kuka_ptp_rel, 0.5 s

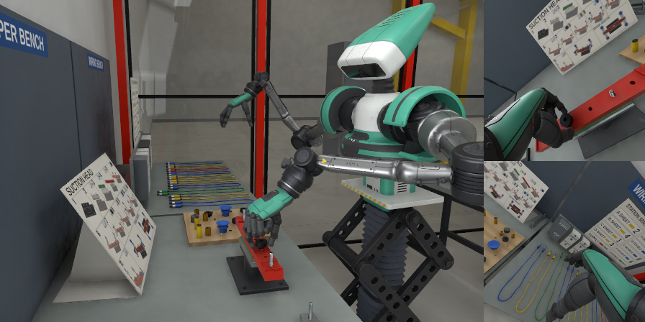R joints 13 58 40 114 67 -108 2, 376 -480 305, 1 0 -100, 100 0 1, 96, tips 15 -12 123, 21 106 124, 4 106 125, -13 107 122, -28 104 102. L joints 62 71 -70 125 44 -66 60, 467 232 100, 1 0 -100, -100 -1 -1, 18, tips 14 -24 124, 16 -68 126, 6 -45 69, -10 -41 62, -22 -40 56. Torso joints 311. Base. Camera 687 1006 463, -21 -96 -20, -98 22 1

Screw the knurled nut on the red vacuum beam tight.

R: PTP_REL {A1 -0.02, A2 -0.02, A3 0.05, A4 0.01, A5 0.00, A6 -0.02, A7 -0.02}
L: GRIP(0.0)
L: SET_thumb({thumb_x -4.2, thumb_y -15.8, thumb_z -2.7})
L: SET_index({index_x 5.0, index_y 15.4, index_z -3.4})
